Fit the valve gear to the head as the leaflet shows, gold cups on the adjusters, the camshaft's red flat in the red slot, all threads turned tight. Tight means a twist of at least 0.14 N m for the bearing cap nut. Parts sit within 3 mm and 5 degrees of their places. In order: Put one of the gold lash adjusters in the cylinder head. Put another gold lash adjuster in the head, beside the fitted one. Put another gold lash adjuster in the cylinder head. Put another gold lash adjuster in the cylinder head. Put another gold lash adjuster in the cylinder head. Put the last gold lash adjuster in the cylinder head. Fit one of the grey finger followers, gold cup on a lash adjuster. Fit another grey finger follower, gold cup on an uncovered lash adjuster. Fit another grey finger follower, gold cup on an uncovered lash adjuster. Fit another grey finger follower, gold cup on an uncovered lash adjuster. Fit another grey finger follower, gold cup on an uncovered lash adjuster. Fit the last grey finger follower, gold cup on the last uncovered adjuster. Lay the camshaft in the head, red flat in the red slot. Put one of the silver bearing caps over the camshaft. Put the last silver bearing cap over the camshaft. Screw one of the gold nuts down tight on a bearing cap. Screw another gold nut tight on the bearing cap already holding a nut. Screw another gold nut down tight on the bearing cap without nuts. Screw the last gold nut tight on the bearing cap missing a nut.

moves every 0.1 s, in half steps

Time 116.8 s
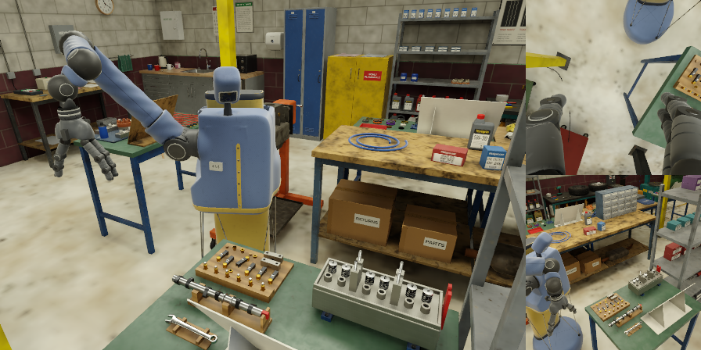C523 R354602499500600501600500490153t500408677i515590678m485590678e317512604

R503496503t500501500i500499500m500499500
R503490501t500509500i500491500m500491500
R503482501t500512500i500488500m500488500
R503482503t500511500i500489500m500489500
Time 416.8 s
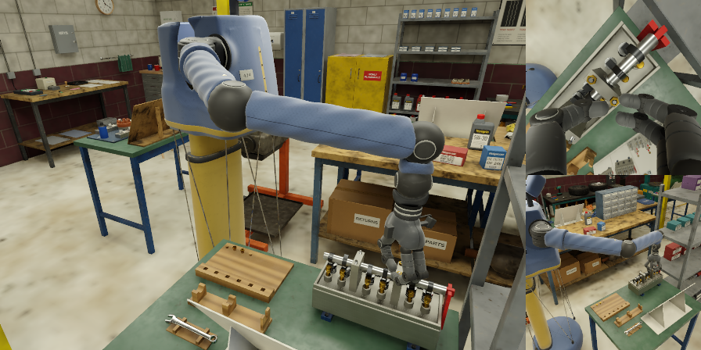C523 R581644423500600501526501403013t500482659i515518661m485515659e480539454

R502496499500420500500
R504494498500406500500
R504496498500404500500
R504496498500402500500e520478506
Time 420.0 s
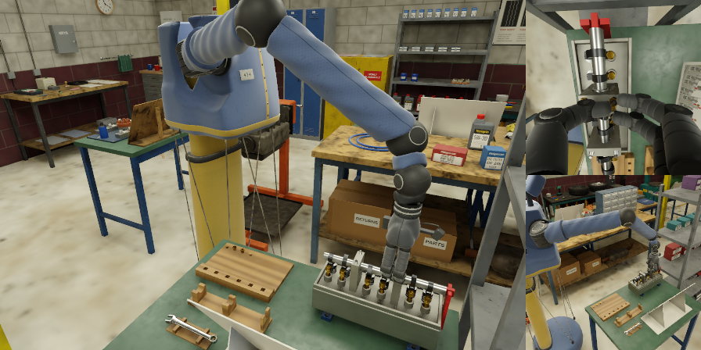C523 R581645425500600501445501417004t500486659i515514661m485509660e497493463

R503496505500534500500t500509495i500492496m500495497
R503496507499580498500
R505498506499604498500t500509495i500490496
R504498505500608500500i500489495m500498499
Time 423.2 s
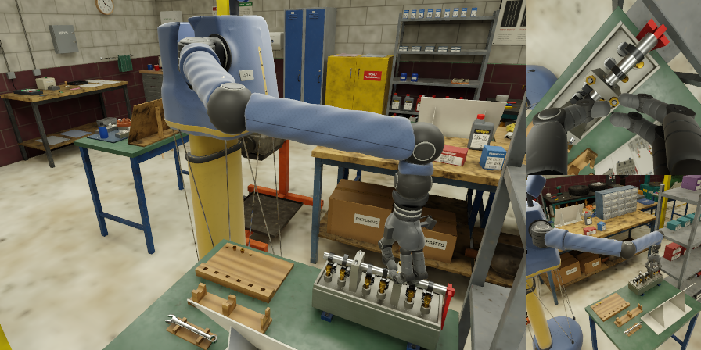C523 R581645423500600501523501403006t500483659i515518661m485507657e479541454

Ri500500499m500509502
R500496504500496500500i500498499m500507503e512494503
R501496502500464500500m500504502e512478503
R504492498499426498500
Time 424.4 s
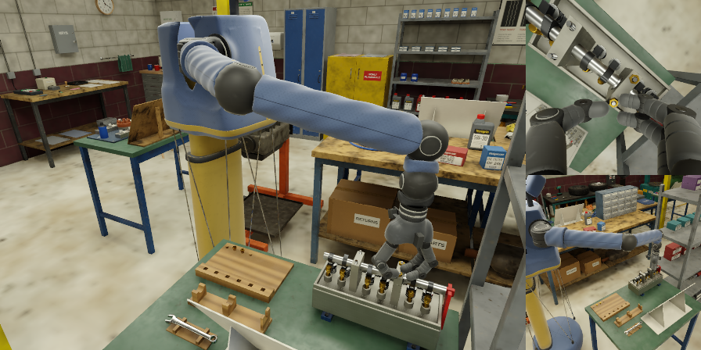C523 R584645422499600501597500523013t500482658i515517661m485517660e485528454

R505494506498400501500
R503494507500400500500e520478506
R504496509500400500500e521474508
R504496509500398500500
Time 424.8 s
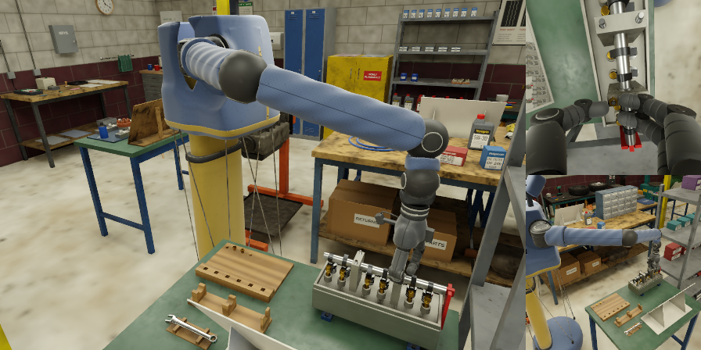C523 R585644423499600500555500584013t500482658i515517661m485517660e487522455

R502498510500396500500
R500496509500394500500
R498496510500394500500e517472508
R498496510500394500500e514468507
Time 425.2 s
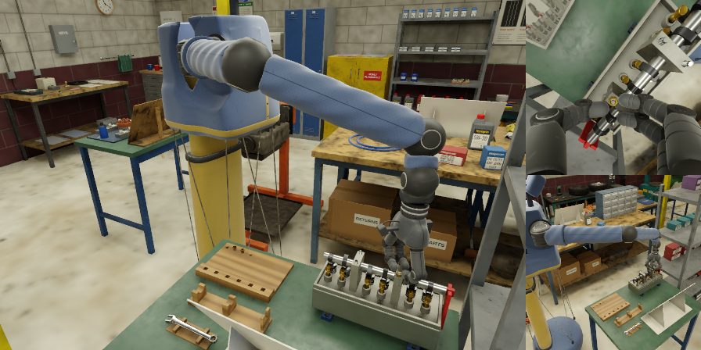C523 R585645424499600500479500598013t500482658i515517661m485517660e489515456

R498496510499394498500e515470509
R497496508497394499500
R494496507498396501500
R494494507500396500500
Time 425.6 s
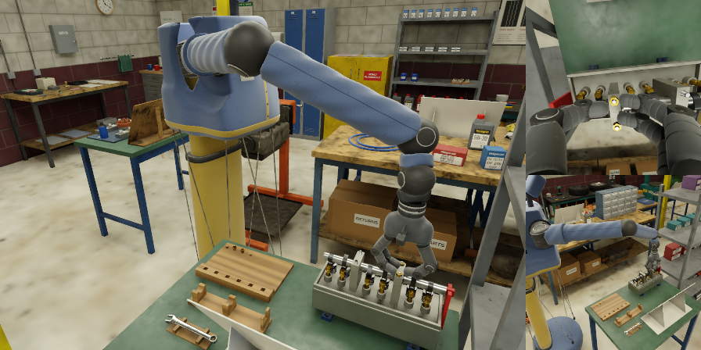C523 R584645425500600499415500553013t500482658i515517660m485517660e491507458

R494496505500394500500
R493496503500394500500
R493496503500392500500e523466516
R492496502500390500500t500503500i500496499m500497500e528468518
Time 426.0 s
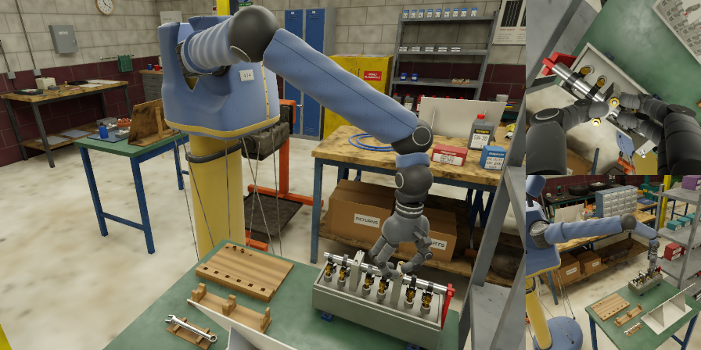C523 R583645425500600500403500475013t500482658i515517660m485517660e494499460

R494494501500396500500t500505500i500494499m500495500e528474518
R496498500500404500500e519488513
R497496499499428498500t500504500i500499500m500495500e511502504
R496498502499466498500t500499500m500495500
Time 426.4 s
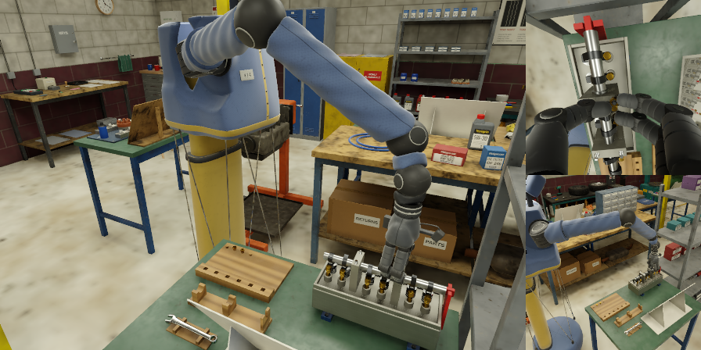C523 R582645425501600501441501419005t500486659i515514661m485512660e496493463

Rm500495500
Rt500501499i500498499m500500499
Rt500505498i500495498m500498498
R503496505500524500500t500503500i500496500m500498500
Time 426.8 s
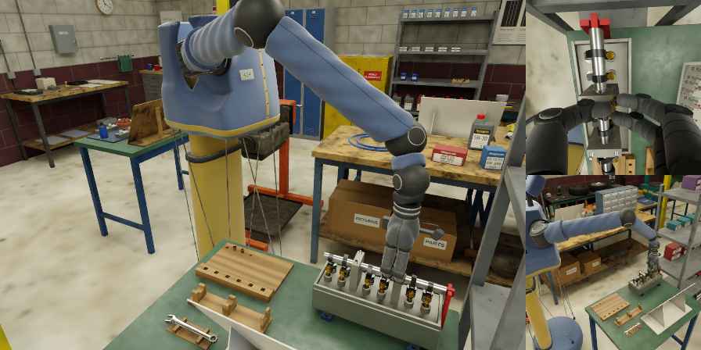C523 R581645425501600501444501417003t500486658i515514660m485509659e496493463

R503496507501568502500t500502499i500497499m500498500
R503498507501600502500t500507495i500492495m500494497
R505500506500610500500t500512491i500487491m500491494
R504498505500610500500t500514490i500486491m500491494
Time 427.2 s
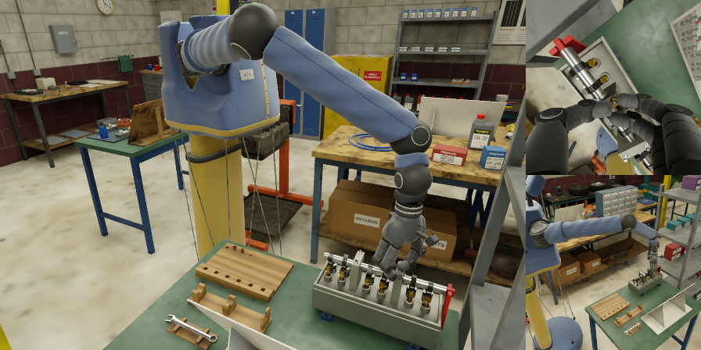C523 R583645425501600500406501467000t500487658i515515661m485503657e492500459

R504498505500610500500t500514491i500484491m500493496
R504498505500608500500m500495498
R503498503500606500500t500514491e503542497
R503498503500604500500t500515491
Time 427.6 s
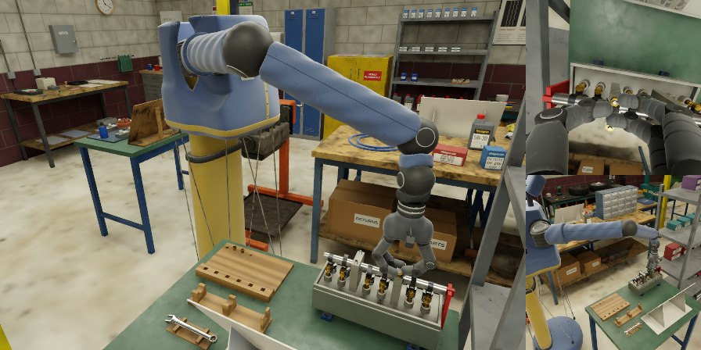C523 R584645425500600500411500546000t500487658i515515661m485500655e490508457

R503498503500604500500i500483491
R501498502500604500500
R501498502500604500500
R500498500500604500500
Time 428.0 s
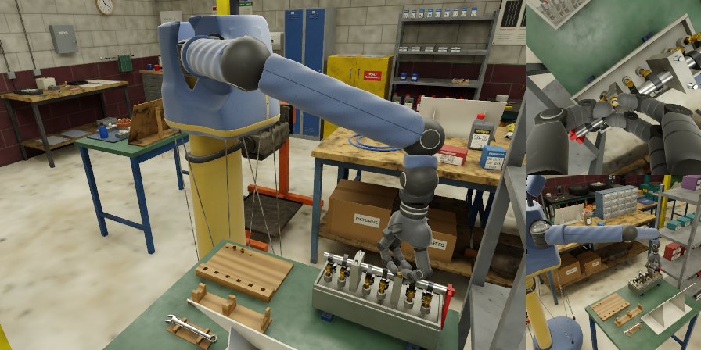C523 R585645424500600499470501595000t500487659i515515661m485500656e488517456

R498498501500604500500e506538499
R498498501500604500500
R496498502500604500500
R496498502499604498500
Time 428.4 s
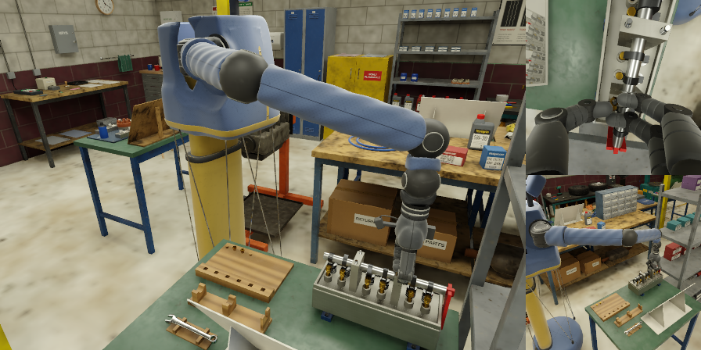C523 R585644422499600500546501589000t500487659i515515662m485500656e487523455

R495498504499602498500e504534498
R495498504500600500500
R495500504500600500500
R496500506500600500500t500516490i500482490m500495497
